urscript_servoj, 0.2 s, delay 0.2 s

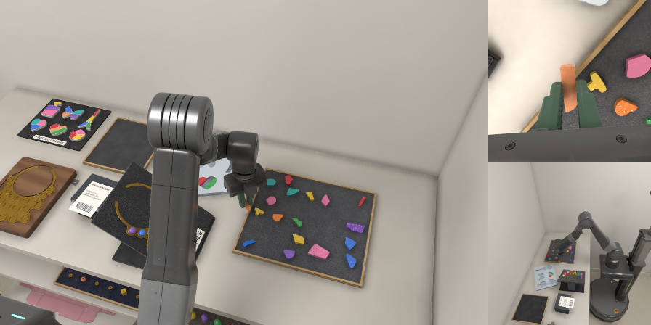R joints -7 47 85 0 48 -36, 580 -4 65, -1 -1 -100, 68 -73 0, 14. Torso joints 509. Base. Camera -178 -249 1084, 65 21 -73, 29 -96 -2
servoj([-0.1199, 0.8254, 1.4813, -0.0069, 0.8398, -0.6254])
rq_move(223)
set_torso([0.509])
set_base([0.000, 0.000, 0.0000])

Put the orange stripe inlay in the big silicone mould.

servoj([-0.1975, 0.8627, 1.3976, -0.0032, 0.8798, -1.2785])
rq_move(234)
set_base([0.000, 0.000, 0.0001])
